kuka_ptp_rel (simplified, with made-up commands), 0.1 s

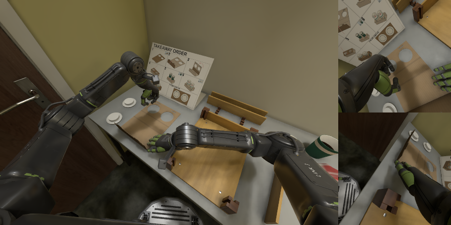R joints 60 23 -84 119 46 -76 38, 332 37 805, -8 -13 -99, 54 82 -16, 30, tips 55 104 74, 27 144 96, 4 154 101, -18 145 97, -39 120 88. L joints 69 28 -54 86 64 -96 12, 530 138 922, -28 20 -94, -77 53 34, 10, tips 17 -29 106, 18 -65 108, 6 -43 74, -10 -40 66, -22 -39 59. Torso joints 373. Base. Camera 101 7 1341, 68 5 -74, 8 -100 0

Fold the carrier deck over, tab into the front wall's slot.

R: GRIP(15.5)
L: PTP_REL {A1 -0.53, A2 0.45, A3 -0.10, A4 0.51, A5 -0.04, A6 0.07, A7 0.14}
L: GRIP(6.0)
